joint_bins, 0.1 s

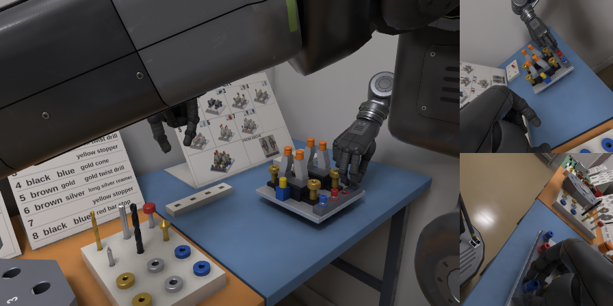R joints 24 40 -37 101 82 -80 -69, 351 -152 77, 1 5 -100, -22 98 4, 17, tips 15 31 124, 24 62 125, 7 63 126, -10 40 63, -22 40 56. L joints 32 67 -26 116 98 -77 -39, 361 263 251, 0 1 -100, -26 96 1, 14, tips 15 -26 124, 15 -67 126, 6 -43 74, -10 -40 66, -21 -39 59. Torso joints 397. Base. Camera -147 421 425, 84 -42 -36, -46 -89 -4

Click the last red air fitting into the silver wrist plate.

128 128 128 129 128 127 129 50 129 126 128 128 129 128 128 129 128 128 128 129 129 128 129 128 128 128 128 128 128 128 36 128 128 128 128 128 128 128 128 128 128 128 128 128 128 128 128 128 128 128
